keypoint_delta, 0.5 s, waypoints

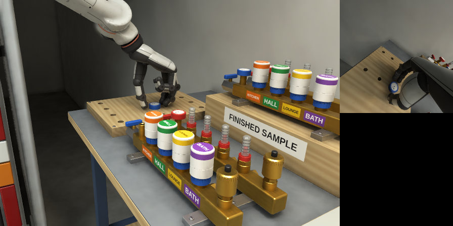R -43 292 905, 0 100 0, 87 0 50, 48, tips 21 32 177, 34 101 178, 9 101 178, -14 57 94, -30 56 85. Base. Camera 1202, 1 34 94, 100 -2 0

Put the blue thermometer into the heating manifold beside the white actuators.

R500501500507500504491500495t500506500i500495500m500495500r500500499l500500500 B500500500
